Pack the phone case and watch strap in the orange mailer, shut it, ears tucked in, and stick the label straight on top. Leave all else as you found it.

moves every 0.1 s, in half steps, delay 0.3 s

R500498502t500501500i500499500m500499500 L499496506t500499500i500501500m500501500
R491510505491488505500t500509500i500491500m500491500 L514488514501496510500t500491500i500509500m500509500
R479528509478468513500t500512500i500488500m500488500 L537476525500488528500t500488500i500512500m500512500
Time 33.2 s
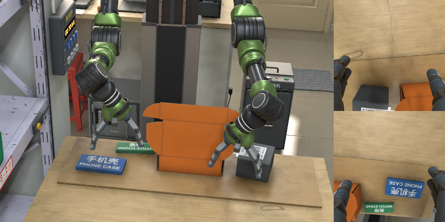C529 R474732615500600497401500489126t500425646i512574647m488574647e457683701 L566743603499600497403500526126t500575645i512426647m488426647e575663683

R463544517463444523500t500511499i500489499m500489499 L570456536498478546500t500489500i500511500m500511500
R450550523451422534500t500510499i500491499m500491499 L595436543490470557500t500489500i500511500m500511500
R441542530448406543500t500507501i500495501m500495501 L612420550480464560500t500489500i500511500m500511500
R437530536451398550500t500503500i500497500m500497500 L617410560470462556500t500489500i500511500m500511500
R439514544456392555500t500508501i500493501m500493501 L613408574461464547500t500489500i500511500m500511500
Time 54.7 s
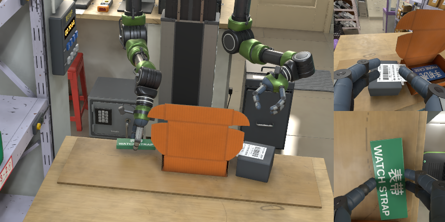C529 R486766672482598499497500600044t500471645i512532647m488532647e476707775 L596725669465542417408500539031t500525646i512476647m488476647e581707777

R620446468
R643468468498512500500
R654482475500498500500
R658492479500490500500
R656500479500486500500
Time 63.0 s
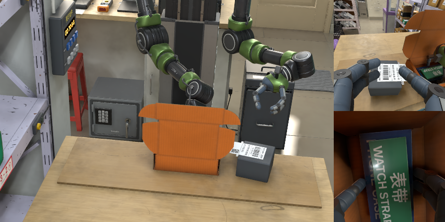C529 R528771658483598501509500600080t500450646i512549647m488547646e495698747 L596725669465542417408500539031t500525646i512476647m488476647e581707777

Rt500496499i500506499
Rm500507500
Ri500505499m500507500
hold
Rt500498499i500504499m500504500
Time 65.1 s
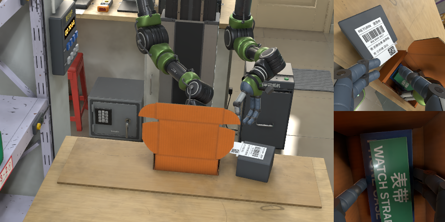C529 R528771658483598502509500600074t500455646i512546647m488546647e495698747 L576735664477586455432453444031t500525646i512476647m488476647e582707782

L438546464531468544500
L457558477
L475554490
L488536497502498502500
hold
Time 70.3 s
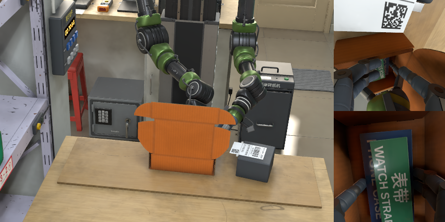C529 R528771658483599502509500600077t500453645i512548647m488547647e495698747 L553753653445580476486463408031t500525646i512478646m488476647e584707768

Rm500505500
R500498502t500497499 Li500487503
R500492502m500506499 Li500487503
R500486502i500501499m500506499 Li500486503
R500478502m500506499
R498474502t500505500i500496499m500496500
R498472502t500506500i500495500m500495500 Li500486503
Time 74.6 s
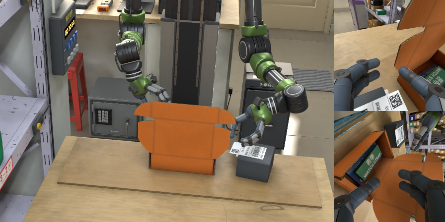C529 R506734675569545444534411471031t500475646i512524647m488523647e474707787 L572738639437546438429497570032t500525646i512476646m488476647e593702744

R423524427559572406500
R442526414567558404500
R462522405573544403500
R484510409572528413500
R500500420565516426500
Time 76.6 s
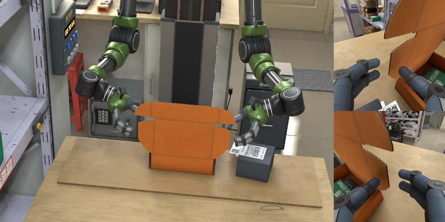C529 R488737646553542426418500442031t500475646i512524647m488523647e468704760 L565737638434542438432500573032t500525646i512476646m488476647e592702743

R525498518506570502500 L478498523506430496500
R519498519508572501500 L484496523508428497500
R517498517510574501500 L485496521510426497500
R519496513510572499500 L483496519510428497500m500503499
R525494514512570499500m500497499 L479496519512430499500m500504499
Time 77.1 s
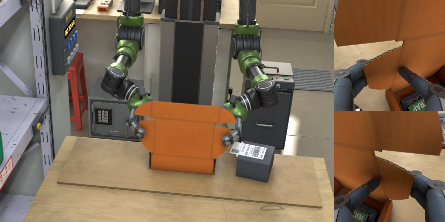C529 R498739645526545414404500471032t500475646i512524647m488525647e474707774 L555738640457545422412500548033t500525646i512476646m488474647e586706761

R537492515518560495500 L466494522520440499500t500501500m500505499
R551490516527550492500m500496499 L454490525528448502500
R551488512525536490500 L454488523526464504500m500505499
R539490509519522493500 L463490517520478503500m500506498
R516494507506510496500m500493498 L485494511506490500500m500508498
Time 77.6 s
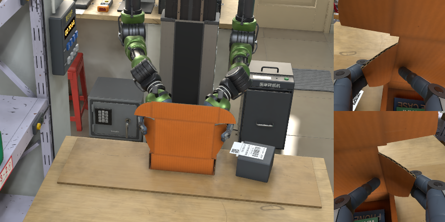C529 R501739648484553417402499519032t500475645i512524647m488526647e474707782 L552739643499554416400500502033t500524645i512476646m488474647e585707775

R490498505496502502500m500492498 L510498505494498500500m500508498
R468502504486488505500m500492498 L530502496482512499500m500508498
R452504501478472506500m500492498 L545504489476528498500
R443502510476466506500 L556502498474534498500
R440500532480472505500 L565498519480528499500
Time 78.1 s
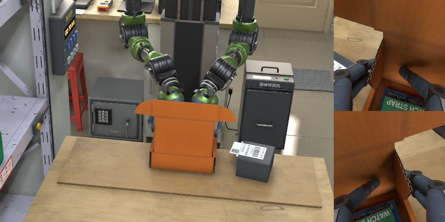C529 R507738650474562426406500533033t500475646i512525647m488526647e475707778 L547738646511562423401500486033t500525646i512475646m488475647e585707774

R442502554490484499500t500492500i500508500m500507500 L577500543490516501500t500508500i500492500m500492500
R449514569502492496500t500490500i500510500m500513501 L590508560504504504500t500510500i500490500m500487501
R457526577515498489500m500513501 L607518574515494511500i500492500m500487501
R464540580523500484500 L618526584525490518500
R470548582532504476500 L626528595532486528500
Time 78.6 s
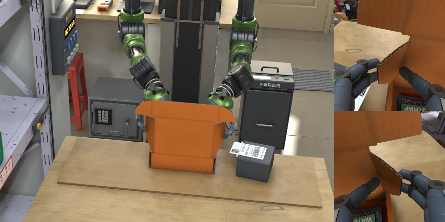C529 R497739653486551415401501517033t500473646i512526647m488521645e473707789 L558738647497552414400500504033t500527646i512474647m488479645e585707781

R474552584538504471500 L625524607538484537500
R477550579543508463500 L621514613543482551500
R473546570549512453500 L618498616547482569500
R466534532552520445500 L611480582552488586500
R452518475548528439500 L601462523555496598500
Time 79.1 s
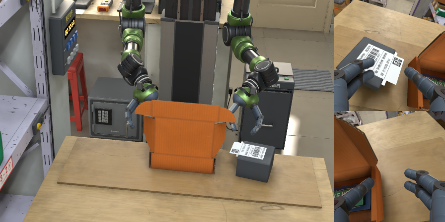C529 R490747669493565425402510517051t500465646i512534647m488533646e474705800 L581743664493564423401485497052t500535646i512466647m488467646e579705790

R447500420542532439500 L577446453556506596500
R448488386536532442500 L545440397554514586500
R458480379532528448500 L505438366551518574500
R468476386528522450500 L466438355550520562500
R481474400528518448500 L434442359552518554500
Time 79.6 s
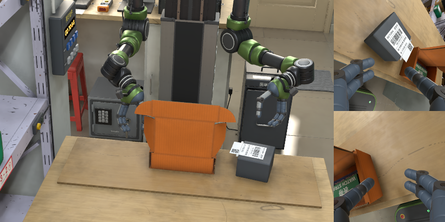C529 R483753673514585449415537538051t500465646i512534647m488533646e476706792 L601740677456572447425438478052t500535646i512466647m488466646e582707775

R492472415530516442500 L409448369555516550500
R505470430539514431500 L390460382563514546500
R518466445548510415500 L377478399573512547500
R526458466555506404500 L377500427579510544500
R531448490561502394500 L390524462583508542500
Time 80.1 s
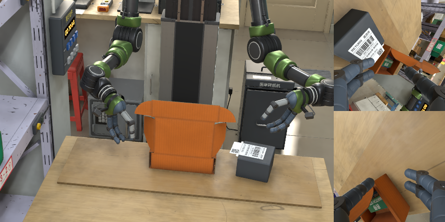C529 R478750651539585464440553560051t500465646i512534647m488533646e469705764 L595728650421558479453422459052t500535646i512466647m488466646e603700742

R525440510559498394500 L414540494580504534500
R518440525553496401500 L442548520570500529500
R510450527539496425500 L466542528551498520500
R503468520523498455500 L484528523529498510500
R501482510509498479500
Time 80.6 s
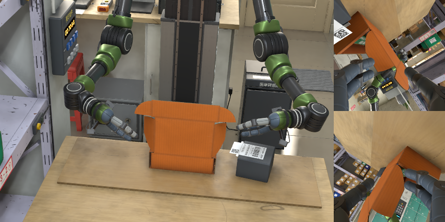C529 R484741644585551489479552583051t500465646i512534647m488533646e461699745 L572728636406533511471442424052t500535646i512466647m488466646e603689720

L500504506504500500500
hold
R500500502500500500500
hold
L500496504
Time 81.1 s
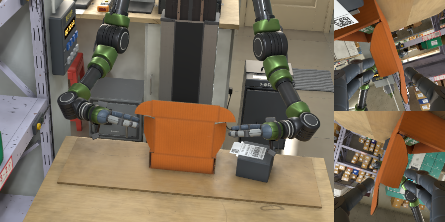C529 R485734648598521497494541591051t500465646i512534647m488533646e459696741 L568734640404521517476459412052t500535646i512466647m488466646e602688719

hold
hold
R502498504
hold
hold
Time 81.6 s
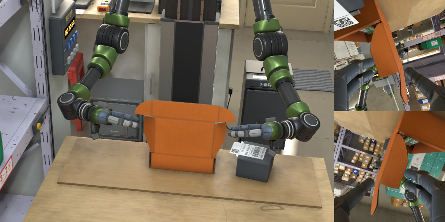C529 R485734648598521497494541591051t500465646i512534647m488533646e459696741 L568734640404521517476459412052t500535646i512466647m488466646e602688719

hold
R520496503 L479498507
R538496503502498500500 L461496513502498500500
R549496509 L452496523
R551498516 L454496529
R549498519 L454496531
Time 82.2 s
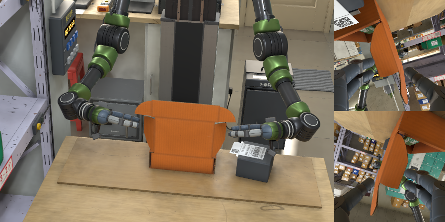C529 R486734648598521497494541591051t500465646i512534647m488533646e459697741 L568734640404521517476459412052t500535646i512466647m488466646e602688719

R551498518 L454498529
R551498510i500499500 L450498521
R550500507496500500500 L451500517496502502500
R539506515482496501500 L462504521482504503500
R528512528466492504500 L476512532466508504500
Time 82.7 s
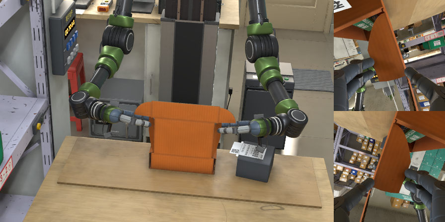C529 R496734650598522498493540591052t500465646i512535647m488533646e464699746 L559733644404521516476460412052t500535646i512466646m488466646e596695728

R517516537456486505500 L489516539456514503500i500502500
R513518541451480509500i500499500 L495518542450518503500
R511520539451476511500 L497518540450524499500i500502500
R512518533453474511500 L498516534454526497500
R508514523467480508500 L498512522466520498500
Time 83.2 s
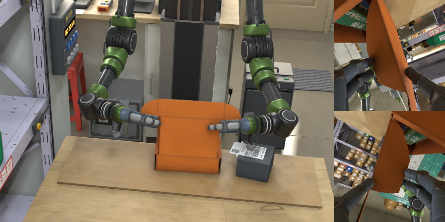C529 R503735653597523498489553584052t500464646i512534647m488533646e466701748 L552735649404523517473448419053t500535646i512465646m488466646e593698732

R505508514482488505500 L497506514t500499500
Li500502500
hold
Rt500502500
hold
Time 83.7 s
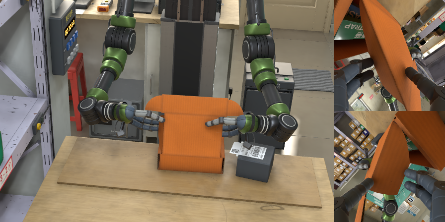C529 R504739659596529504475572565053t500464646i512534647m488533646e465699745 L552739655407529523463428441053t500536646i512465646m488466646e594696728

Lt500499500i500503500
hold
R500500500504502500500
R498500494518508501500t500503500
R497502490532514500500 L500498500502498500500
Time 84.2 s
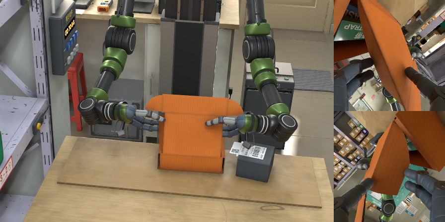C529 R505739659595529505474573564053t500464646i512534647m488533646e465699745 L552739655407530523462428442053t500535646i512466646m488466646e594696728

R495500486538518499500 L500498498510496499500t500498499
R493498483540518497500t500499500 L501496492520492499500
R493494481536518495500 L499494486532486498500
R493492481534516494500 L499494480540482499500t500497500
R493492481532514494500 L500492478546480497500
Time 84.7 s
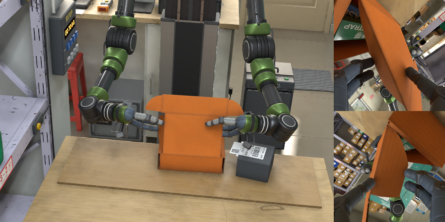C529 R504739657596529503479561576050t500467646i512534647m488533646e466700747 L552738655407529523463430439053t500536645i512467647m488466646e594696728

R493492481532514494500 L500494476548480497500i500500501
R491492481532514494500 L498494476548480495500
R489492479534514494500 L494494474548480495500
R487492479534512494500 L492494473548480495500t500501500
R487492479532512494500 L492494475544482497500
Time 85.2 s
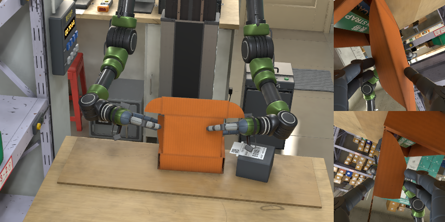C529 R503738653597525500490541591051t500465646i512534647m488533646e466701748 L552737650405524520471451418050t500534645i512467647m488466646e593697731

Ri500501500 L493496483530488498500i500501499
R494496494 L497496492t500501500
R498496500504502500500
hold
Li500499500
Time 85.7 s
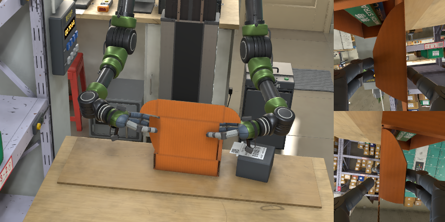C529 R501737649598521497498521598051t500465646i512534647m488533646e466701748 L550737645404521516480478405052t500535645i512466647m488466646e592698733

hold
hold
hold
R500498504498502500500t500493500i500507500m500508500 L502500504498502500500t500507500i500493500m500493500
R498498506496502500500 L504500506496504500500
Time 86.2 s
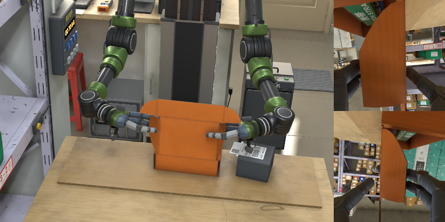C529 R501736649598522497499520598051t500465646i512534647m488533646e466701748 L550736645404521515480480404052t500535645i512466647m488466646e592698733

R497498508494504502500t500494500 L504502506i500494500
R495496510494504502500 L508502507494504502500
R489496509494504502500 L522500506494504502500
R479496511494502500500 L540496503494504502500
R467494510494502500500 L562494498494504502500
R459494509492500499500t500504500i500496500m500496500 L577490493492504501500t500496500i500504500m500504500
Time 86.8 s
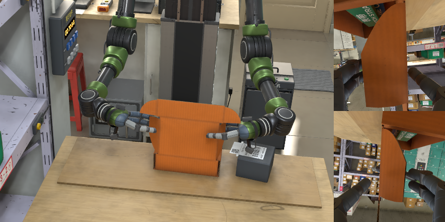C529 R500736650597522494501523597065t500458646i512540647m488541646e466701750 L551737645404522517479478405065t500542645i512460647m488460646e593698732

R462492501484498501500t500506499 L569488489484504503500t500495500
R468488494474494502500t500503500i500497500 L551486485474506504500t500497500i500503500
R477486486466492504500t500506499i500495499m500495500 L531484486466508506500t500493500i500505500m500505500
R481486485462492503500t500499500i500499500m500499500 L517484485464508506500t500500501i500501500m500501500
R487488487470494502500 L509486491472506504500t500501500
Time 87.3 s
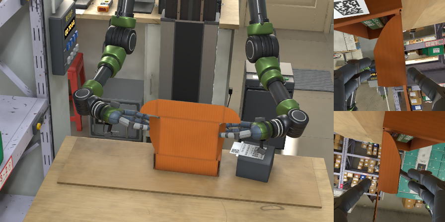C529 R494736651597522492502528596060t500461645i512538647m488538646e465702751 L562736644404521518476472407060t500539645i512462647m488462646e598694727

Lm500498500
Li500499500
hold
L500498504
hold
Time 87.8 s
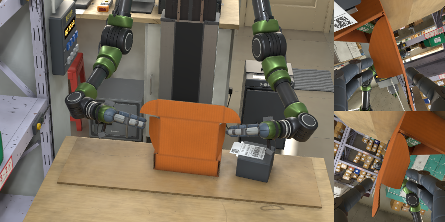C529 R491734648597522492497547588057t500462645i512536646m488536646e462699745 L567734641404522518474453416057t500537645i512464647m488464646e601689719

hold
hold
R516500501 L484500505
R532502502 L469500510
R539502509 L461500513
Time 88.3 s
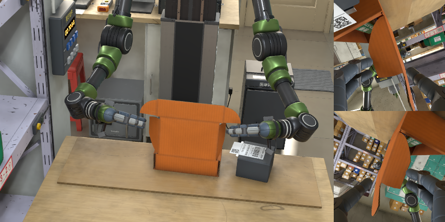C529 R491733648597522492496548588057t500462645i512536647m488536646e462699745 L567734641404522518474452416058t500538645i512464647m488463646e602689719

R539502515 L463498513
R537500519 L469498512
R537500517 L471498510
R539500511 L469498508
R540498507 L470498506
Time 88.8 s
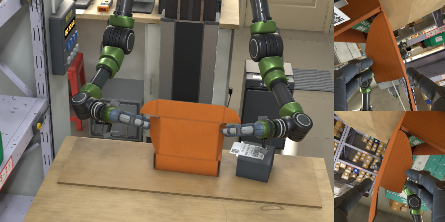C529 R496734649597522492496548588057t500462645i512537647m488536646e464700746 L562734642404522518473452416058t500538645i512463647m488463646e599691722

R540498501500500500500 L470498502
R538498501500498500500 L470498502498502502500
R530498502490490501500 L476498504490510501500
R518498505478482502500 L483498511480518505500
R509500515468478504500 L491500519468522504500
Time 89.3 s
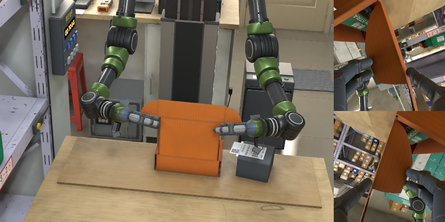C529 R503734650597522492496548588058t500462645i512537646m488536646e467701750 L556734643404522518473452416058t500538645i512463647m488463646e596693725

R500504524460480505500i500499500 L490504529460520505500
R492508532459482507500t500501500 L486508535458518503500
R483510537459482507500i500498500 L479510539458518503500
R479514539461482509500 L475512540460518501500
R478514535463484509500i500498500 L475514536462516499500
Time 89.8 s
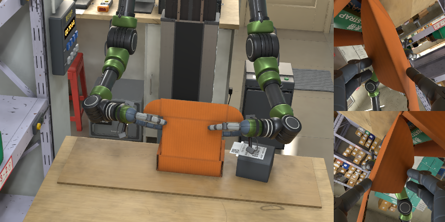C529 R507735652597524499486560579059t500461645i512538647m488536646e467700745 L553734646406523525466440427058t500538645i512463647m488463646e596690719

R484512525474488506500i500498500 L482510527474512500500i500501500
R491506513
L493500508494502500500i500502500
Rm500500501
hold
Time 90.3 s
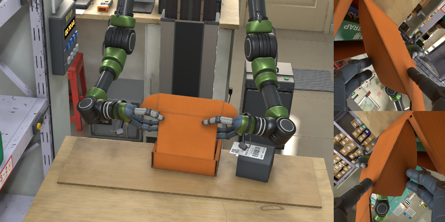C529 R504737658595530503474577559058t500462645i512537647m488537646e465699744 L549737652409529528460423450060t500539645i512462647m488463646e594690719

Lt500497501
Li500503500
R508500503500502500500 L498500504502502498500
R520502505500508500500 L500502502506506496500t500497500
R527504510496508502500 L504504502504508496500
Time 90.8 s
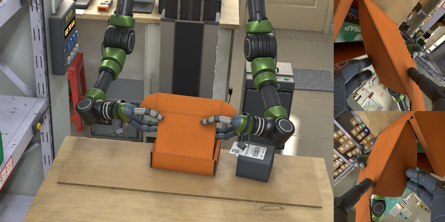C529 R503738659595530504473578557058t500462645i512537647m488537647e465699743 L548738653409530528460422452060t500539645i512462647m488463646e594690720

R529508514488506503500 L510506507496510494500
R525510520478500504500 L515508511484512493500t500496499
R516512523472498506500 L519512515472514492500i500503499
R509512521474496504500 L517510515472514494500
R503508514482496503500
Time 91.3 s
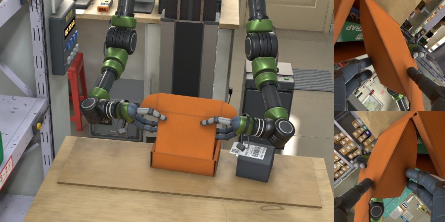C529 R506739660595531500474579556058t500462645i512536646m488537647e466700747 L549738653410531532457424452059t500539646i512463647m488463646e594688716

Ri500500501 Li500502500
L502500504496502498500
L500498504i500501500
Ri500500499
Ri500500499 Lt500499500
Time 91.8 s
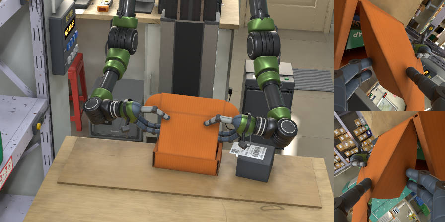C529 R508741663594534497471585543058t500461645i512537647m488537647e467701749 L552741655414538533451420466057t500537645i512464646m488463646e595686714

Rt500502501
hold
Li500501501
Rt500502500
R502498502m500500499 L498496506i500501501
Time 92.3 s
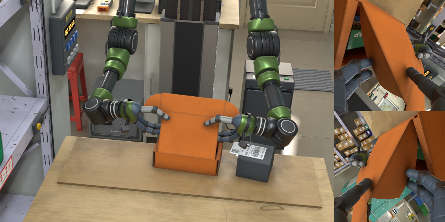C529 R508741663594534497471585543059t500461646i512537646m488537647e467701749 L552741655414539533450420467057t500537645i512464646m488463646e595686714

Lt500499500
Rt500502499 Lt500499500
Ri500499501 Lt500501500
Li500500499
hold
Rt500501500
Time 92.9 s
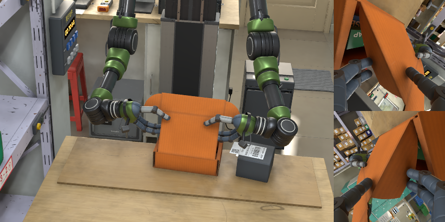C529 R508741663594534497471585543058t500462646i512538646m488537646e467701749 L552741655414539533450420467057t500537645i512463647m488463646e595687715

Ri500499500
L500498504i500501500
R507504511492498501500 L499502514490502501500
R515512521480496505500t500501500i500499500 L498510526478504502500
R516518529469492510500 L498516536466506504500
R512522533461490513500 L497520538458506501500
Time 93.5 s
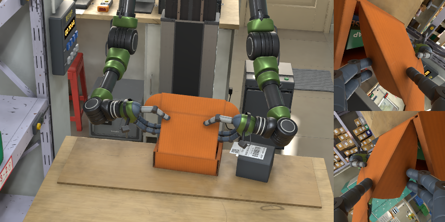C529 R508741663594534497471585543058t500462645i512537647m488537646e467701749 L552741655414539533450420467058t500538645i512463646m488463646e595687715

R506522532459488517500 L496520536454506497500
R502522530457488517500 L496522532454506495500
R500516524467492514500 L496516524464506494500
Ri500498499
R502504506492498503500
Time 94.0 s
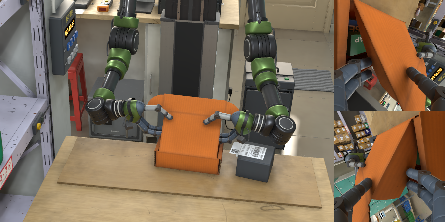C529 R510744667592539494463590524058t500462645i512537647m488537646e468702752 L551744660415546527450414487058t500538645i512463646m488463646e594693723

hold
Rt500501500 Li500502500
R500498502 Li500503500
R500498504497502508500i500497500 L504498502494498496500i500503500
R496498506492506528500 L514498503481494483500i500503501
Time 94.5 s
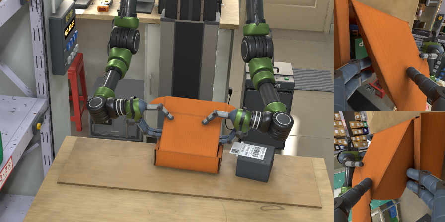C529 R510747670589544491457590510058t500462645i512538646m488537646e469703754 L551746663417552521447415501059t500538645i512462646m488463646e593696728

R493498508485512547500 L524496502468490470500
R491498509480516559500i500500501 L530494502459488459500
R489496507479516565500i500501500 L534494502455488455500i500503500
R490496505479514567500 L532494502455490453500
R490496503479510569500t500501500i500501500 L526496500457494451500i500500499
